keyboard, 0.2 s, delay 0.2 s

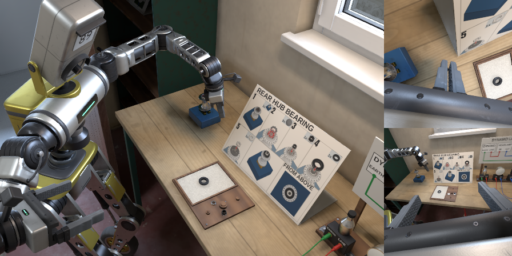R -222 578 452, 69 26 67, 71 -10 -70, 110. L 112 865 1090, 24 97 -4, -8 -2 -100, 5. Base. Camera 1019, 0 65 76, 100 0 0

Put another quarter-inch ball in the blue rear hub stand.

L> a12 r10 w46 q2 j3 x5
